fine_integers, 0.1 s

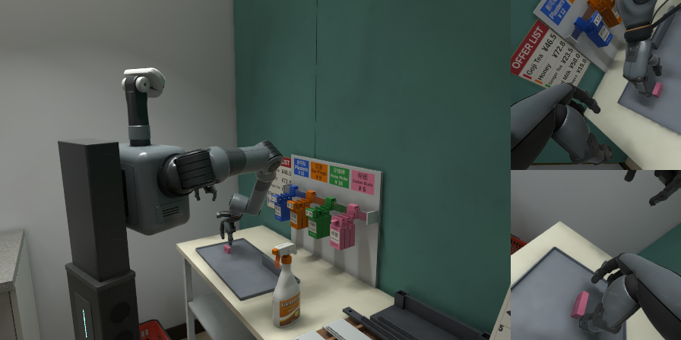R 514 113 71, 0 2 -100, 44 90 1, 37, tips 17 10 124, 27 83 125, 6 43 75, -13 40 67. L 542 279 230, 13 12 -98, -71 71 0, 37, tips 16 -9 124, 27 -82 125, 6 -44 75, -13 -40 67. Base. Camera -526 -975 667, 74 65 -18, 66 -75 -2
51443,11303,7088,-7014,-30566,-259,3655,1686,991,12376,2679,8256,12523,560,4334,7502,-1310,4027,6685,54193,27887,22986,-11342,27483,958,3720,1642,-942,12351,2676,-8209,12469,560,-4415,7489,-1309,-4003,6665,0,0,0

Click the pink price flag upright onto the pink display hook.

51441,11254,6197,-7010,-30659,-312,3668,1691,1002,12374,2671,8272,12523,560,4306,7511,-1313,3999,6613,54177,27852,23032,-11341,27482,960,3770,1633,-958,12352,2695,-8145,12463,560,-4416,7500,-1311,-4003,6675,-1,0,-4
